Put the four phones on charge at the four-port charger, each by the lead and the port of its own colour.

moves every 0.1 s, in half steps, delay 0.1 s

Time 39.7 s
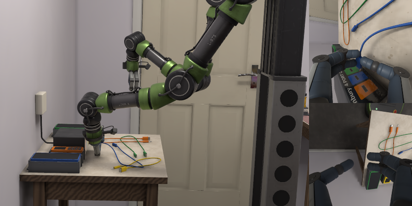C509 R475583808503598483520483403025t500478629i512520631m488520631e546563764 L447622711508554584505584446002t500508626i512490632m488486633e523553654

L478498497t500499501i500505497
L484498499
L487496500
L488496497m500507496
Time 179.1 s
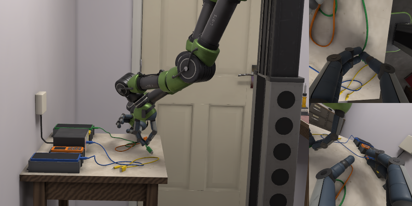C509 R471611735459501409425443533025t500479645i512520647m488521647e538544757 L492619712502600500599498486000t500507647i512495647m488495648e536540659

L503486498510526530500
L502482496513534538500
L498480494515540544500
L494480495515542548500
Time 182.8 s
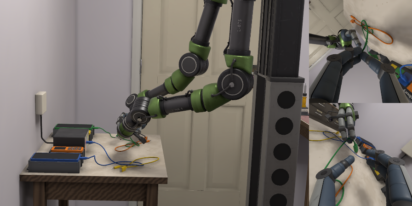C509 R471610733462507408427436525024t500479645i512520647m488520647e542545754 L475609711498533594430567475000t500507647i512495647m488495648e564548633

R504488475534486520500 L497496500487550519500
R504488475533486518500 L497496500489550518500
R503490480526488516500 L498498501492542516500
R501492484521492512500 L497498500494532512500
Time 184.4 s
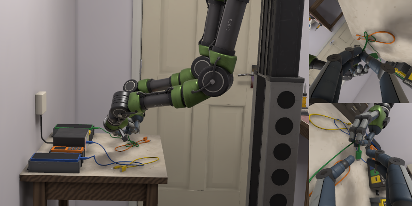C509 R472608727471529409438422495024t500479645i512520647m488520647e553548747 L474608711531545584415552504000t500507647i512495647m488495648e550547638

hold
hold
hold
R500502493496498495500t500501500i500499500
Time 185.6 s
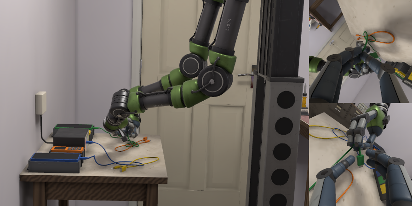C509 R470611720479520404427431502023t500479645i512519647m488520647e541546750 L474609711531545584415552504000t500507647i512495647m488495648e550547638

hold
hold
Rt500504500i500496500m500495500
Rt500505500i500495500m500494500
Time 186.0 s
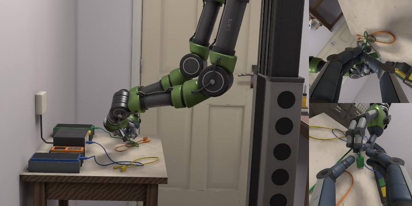C509 R470611719479520404427431502023t500479645i512519647m488520647e541546750 L474609711531545584415552504000t500507647i512495647m488495648e550547638

Rt500505500i500495500m500494500
Rt500505500i500495500m500494500
Rt500499500i500495500m500499500
Rt500499500i500495500
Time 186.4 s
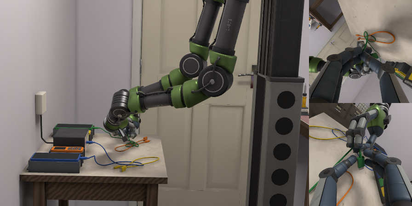C509 R470611719479520404427431502014t500484646i512514647m488515647e541546750 L474608711531545584415552504000t500507647i512495647m488495648e550547638

Ri500495500
Ri500495500
Ri500494499
Rt500505499i500498499m500496499
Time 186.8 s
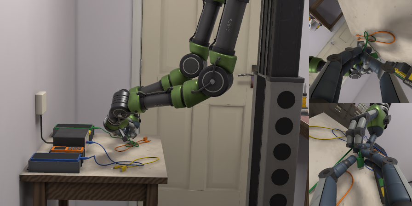C509 R470611719479520404427431502013t500482646i512509647m488515647e541546750 L474609711531545584415552504000t500507647i512495647m488495648e550547638

Rt500509497i500495497m500492497
Rt500513495i500492496m500489496
hold
hold
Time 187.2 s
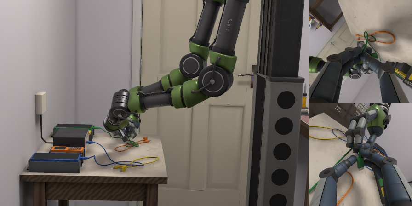C509 R470611719479520404427431502010t500484646i512508646m488513647e541546750 L474609711531545584415552504000t500507647i512495647m488495648e550547638

Rt500516493i500488495m500487495 Lt500494497i500505498m500505498
Rt500519491i500486493m500484493 Lt500499498i500500499m500500499
Ri500485493 Lt500505499i500494499m500494499
Lt500507499i500492499m500492499
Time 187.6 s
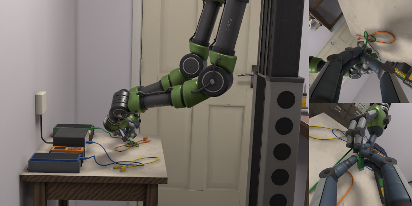C509 R470611719479520404427431502008t500485645i512508646m488513647e541546750 L474609711531545584415552504000t500507646i512495647m488495647e550547638

Lt500508500i500491500m500491500
Rt500508497i500491496m500493498 Li500495500m500495500
Rm500494498 Lt500504500i500498500m500498500
Rt500494505i500501503m500503504
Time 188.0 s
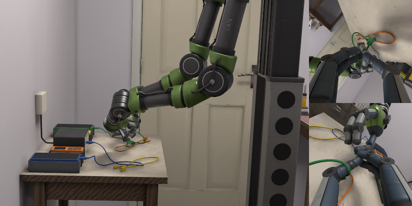C509 R470611719479520404427431502000t500496640i512502644m488503643e541546750 L474609711531545584415552504010t500514646i512487646m488487647e550547638

Rt500495505i500500503m500502504 Li500501500m500501500
Rt500497504i500499502m500500503
R502498499t500501502i500498501m500496501
Rt500504501i500498500m500495500 Lt500500501
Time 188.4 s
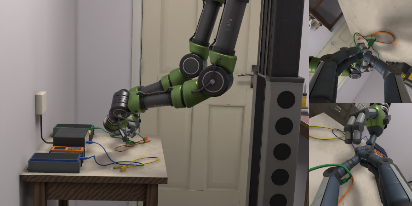C509 R470611719479520404427431502000t500492645i512502647m488505647e541546750 L474609711531545584415552504011t500515645i512487646m488487646e550547638

Rt500505500
Rt500506499
Rt500508496i500493497m500492496
Rt500515492i500488494m500487493 Lt500499500
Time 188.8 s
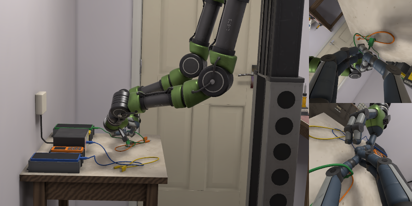C509 R470611719479520404427431502000t500494647i512502647m488503648e541546750 L474609711531545584415552504010t500515646i512487646m488487646e550547638

Rt500520488i500484491m500483491
hold
hold
L502498499
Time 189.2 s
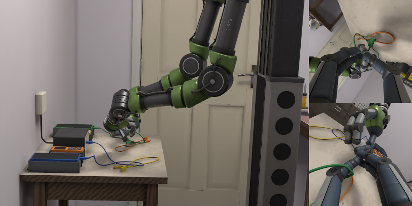C509 R470611719479520404427431502000t500497644i512500646m488500646e541546750 L474609711531545584415552504010t500514646i512487646m488487646e550547638

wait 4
Lt500500499
hold
hold
hold
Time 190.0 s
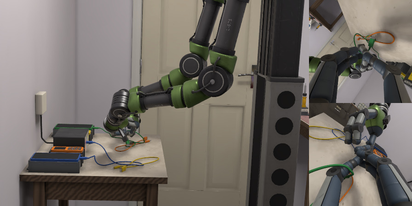C509 R470611719479520404427431502000t500497644i512500646m488500646e541546750 L474609711531545584415552504010t500514645i512487646m488487646e550547638

hold
hold
Lt500499500
Lt500499501
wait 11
Lt500500499
hold
hold
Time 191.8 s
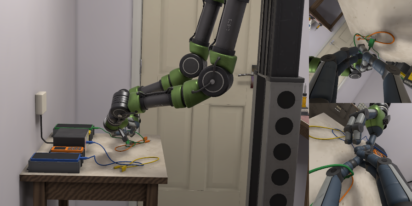C509 R470611719479520404427431502000t500497644i512500646m488500646e541546750 L474609711531545584415552504010t500514645i512487646m488487646e550547638

hold
hold
hold
hold
hold
Lt500500501
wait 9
Lt500500499
hold
hold
hold
hold
hold
hold
hold
Lt500499501
hold
hold
hold
hold
hold
hold
hold
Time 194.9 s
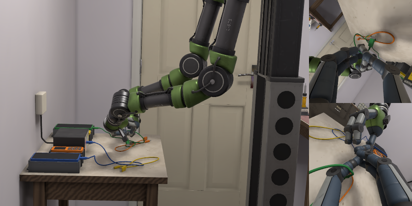C509 R470611719479520404427431502000t500497644i512500646m488500646e541546750 L474609711531545584415552504009t500514645i512487646m488487646e550547638

Lt500500499
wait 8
Lt500500501
hold
hold
hold
hold
hold
hold
hold
Lt500500499
L503498500
L509496499
L516496495500496500500t500503500i500498500m500498500
L527500500503478498500
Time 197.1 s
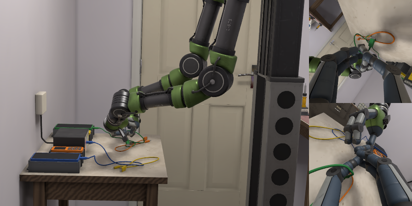C509 R470611719479520404427431502000t500497644i512500646m488500646e541546750 L475609711531545584415552504010t500514645i512487646m488487646e550547638

L533504508506458495500m500498500
L538508514510442493500
L537508520511436492500t500499500
L533508521511438492500
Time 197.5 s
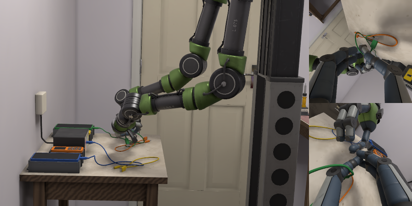C509 R470611719479520404427431502000t500497644i512500646m488500646e541546750 L479609712515542589417554489014t500517645i512486646m488485646e561548634

L527508520510444493500
L523506518510448493500
L523506518510452493500
L523506518508452494500
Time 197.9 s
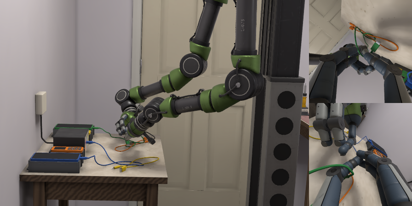C509 R470611719479520404427431502000t500497644i512500646m488500646e541545750 L483611716486537592428559465013t500516645i512485646m488485647e572548629

L523506518508454494500
L523506518508450494500
L523504521511446495500
L522506523511440495500
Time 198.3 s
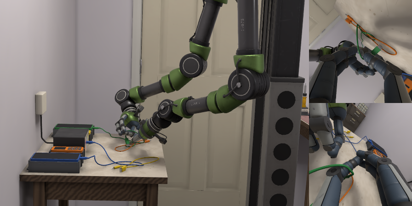C509 R470611719479520404427431502000t500497644i512500646m488500646e540545750 L486612719463535586442564449013t500516645i512485646m488485647e574547624

L524506527511436495500
L523504525511440495500
L521504519508448494500
L515502511506464495500
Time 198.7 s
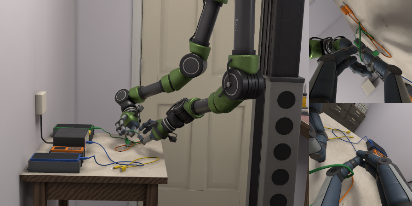C509 R470611719479520404427431502000t500497644i512500646m488500646e540545750 L490614723436532570465569436013t500516645i512485646m488485647e568548626

L509500506
hold
hold
hold
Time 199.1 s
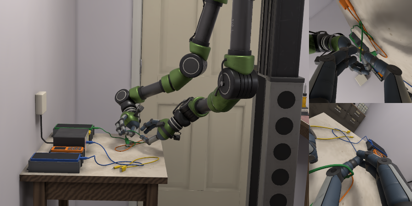C509 R470611719479520404427431502000t500497644i512500646m488500646e540545750 L491614724426532560477571434013t500516645i512485646m488485647e566548630

hold
hold
hold
L494502505
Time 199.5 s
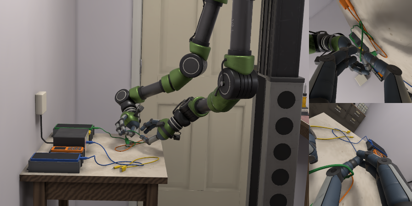C509 R470611719479520404427431502000t500497644i512500646m488500646e540545750 L491614724427532560477571434013t500516645i512485646m488485647e566548630

L485506511
L479508518
L479510518
L485506513
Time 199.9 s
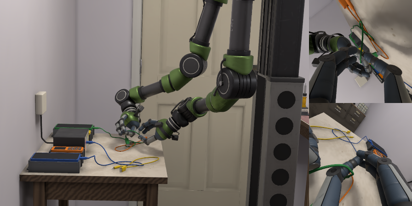C509 R470611719479520404427431502000t500497644i512500646m488500646e540545750 L489615726427532560477571434013t500516645i512485646m488485647e565548632

L494502505
hold
hold
Lt500495500i500504500m500505500
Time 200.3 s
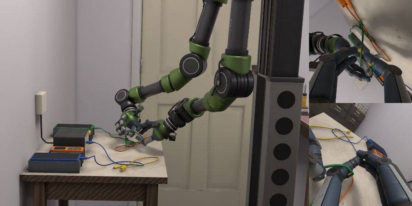C509 R470611719479520404427431502000t500497644i512500646m488500646e541545750 L487616728427532560477571434013t500516645i512485646m488485647e564548635

hold
Lt500495500i500504500m500505500
Lt500495500i500504500m500505500
Lt500495500i500504500m500505500
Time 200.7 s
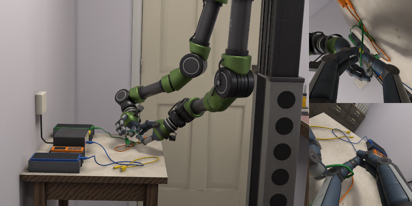C509 R470611719479520404427431502000t500497644i512500646m488500646e541545750 L487616728427532560477571434005t500511645i512489646m488489647e564548635

Lt500495500i500504500m500505500
Lt500495500i500505500m500506500
Lt500494500i500505500m500506500
Lt500495499i500506500m500507499
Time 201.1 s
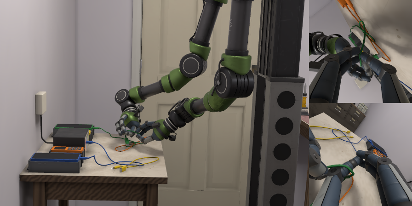C509 R470611719479520404427431502000t500497644i512500646m488500646e540545750 L487616728427532560477571434000t500508646i512492647m488493648e564548635

Lt500498498i500507499
Lt500493497i500505498m500506497
Lt500490496i500506497m500508497
Lm500507497
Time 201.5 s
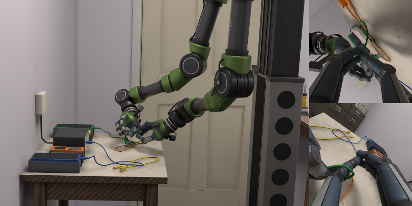C509 R470611719479520404427431502000t500497644i512500646m488500646e540545750 L487616728427532560477571434000t500509647i512494648m488495648e564548635

hold
hold
hold
hold
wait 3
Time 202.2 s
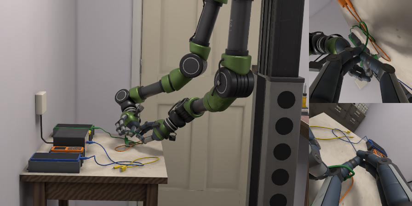C509 R470611719479520404427431502000t500497644i512500646m488500646e541545750 L487616728427532560477571434000t500507647i512494648m488495648e564548635

hold
hold
hold
hold
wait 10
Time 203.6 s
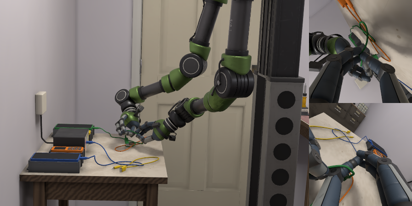C509 R470611719479520404427431502000t500497644i512500646m488500646e540545750 L487616728427532560477571434000t500507647i512494648m488495648e564548635

hold
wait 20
Rt500517491i500486493
Rt500510494i500493495m500492495
Rt500495499i500508499m500507499
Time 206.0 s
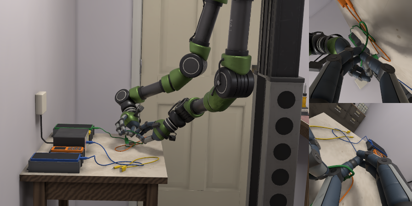C509 R470611719479520404427431502000t500497644i512500646m488500646e540545750 L487616728427532560477571434000t500507647i512494648m488495648e564548635

Rt500483501i500519500m500519500
Rt500481501i500519501m500519500
Rt500482502m500515501
Rt500486501
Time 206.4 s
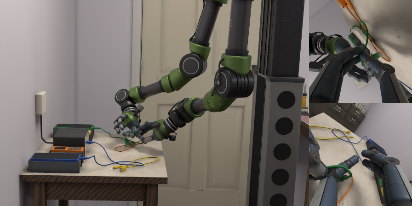C509 R470611719479520404428431502012t500485645i512514646m488514646e540545750 L487616728427532560477571434000t500506647i512494648m488495648e564548635

hold
Rt500492500
R510494507 L496490498
R515486517 L496484498
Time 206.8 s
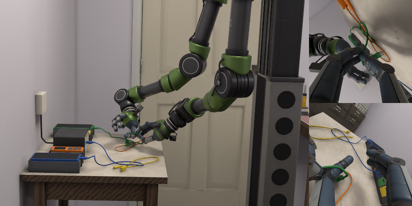C509 R469611719479520404428431501028t500475645i512521647m488521646e540545750 L488616728427532560477571434000t500505646i512494648m488495648e564548635

R517480523t500497500 L496478498
R519478526 L496476498
R518478524t500500501 L498474497
R519480526t500501500 L495472496
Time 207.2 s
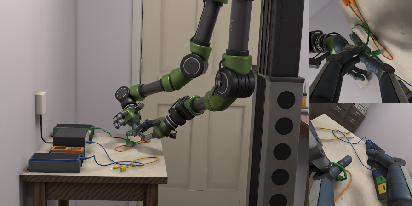C509 R471608722479520404428431501031t500473645i512521647m488521646e542546750 L487613728427532560477571434000t500504646i512493648m488495648e564548634

R519482526t500502500 L494470495
R518484529t500502500 L494470495
R518484529t500502500 L494470492
R516484528 L494470492t500494498i500505498m500507497
